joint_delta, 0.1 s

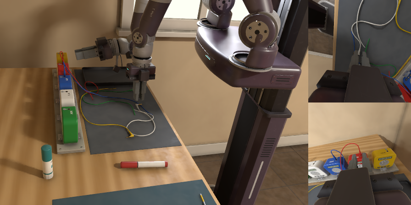R joints -4 34 65 72 -5 -70 1, 588 -135 141, 97 15 -21, 15 -99 -1, 18. L joints -32 28 52 81 -8 22 142, 363 15 50, -1 7 -100, 98 22 0, 12. Torso joints 811. Camera 511 1018 602, -18 -85 -49, -98 14 11

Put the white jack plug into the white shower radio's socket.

R500500500500500499500500 L500501504500501491505500
